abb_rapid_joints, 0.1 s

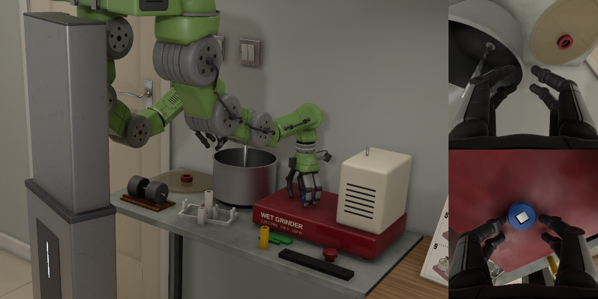R joints -17 35 20 35 142 110 -96, 620 -45 91, 1 -4 -100, -23 -97 4, 53, tips 18 -36 147, 18 34 148, -18 42 146, -18 -43 146. L joints 14 -17 56 78 142 112 57, 542 319 186, 40 13 -91, -30 95 0, 24, tips 18 20 146, 18 -20 146, -18 -19 146, -18 20 146. Torso joints 755. Base. Camera -639 -1288 784, 58 76 -30, 80 -60 3
T_ROB_R: MoveAbsJ [-16.9,34.9,20.1,35.5,141.8,110.5,-95.8], vmax, fine, tool0;
T_ROB_R: g_MoveTo 53.4;
T_ROB_R: Set_thumb [18.3,-35.6,146.8];
T_ROB_R: Set_index [18.4,33.7,147.7];
T_ROB_R: Set_middle [-18.4,41.6,146.3];
T_ROB_R: Set_ring [-18.4,-42.6,145.8];
T_ROB_L: MoveAbsJ [13.8,-17.5,55.7,78.2,141.8,111.9,56.9], vmax, fine, tool0;
T_ROB_L: g_MoveTo 24.0;
T_ROB_L: Set_thumb [18.4,20.0,146.4];
T_ROB_L: Set_index [18.4,-19.9,146.4];
T_ROB_L: Set_middle [-18.4,-19.3,146.3];
T_ROB_L: Set_ring [-18.4,20.0,146.4];
Set_torso [755.3];
Set_base [0.0,0.0,0.0];

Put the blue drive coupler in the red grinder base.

T_ROB_R: MoveAbsJ [-17.1,33.8,22.9,36.2,139.9,113.8,-97.5], vmax, fine, tool0;
T_ROB_R: g_MoveTo 55.4;
T_ROB_R: Set_thumb [18.3,-36.9,146.7];
T_ROB_R: Set_index [18.4,35.7,147.7];
T_ROB_R: Set_middle [-18.4,38.1,146.3];
T_ROB_R: Set_ring [-18.4,-46.1,145.8];
T_ROB_L: MoveAbsJ [13.9,-16.9,54.7,77.9,142.7,110.6,57.5], vmax, fine, tool0;
T_ROB_L: g_MoveTo 24.4;
T_ROB_L: Set_thumb [18.4,20.2,146.1];
T_ROB_L: Set_index [18.4,-20.4,146.4];
T_ROB_L: Set_middle [-18.4,-19.6,146.4];
